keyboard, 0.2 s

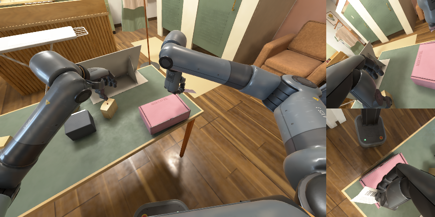R 88 396 467, 47 72 51, -50 69 -52, 0, tips 17 40 122, 24 50 124, 6 49 123, -13 48 121. L -223 353 402, 2 99 15, -19 15 -97, 55, tips 17 -11 123, 27 -81 125, 6 -83 124, -16 -81 121. Base. Head -7 49. Camera 621, 0 76 65, 100 0 0

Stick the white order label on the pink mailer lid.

R> a7 f2 s1 i2 q8 l1 thumb 0 2 0 L> d17 f13 w4 k3 e5 j1 x7 thumb 0 -2 0 index 0 5 -1 middle 0 3 0 ring 0 5 0
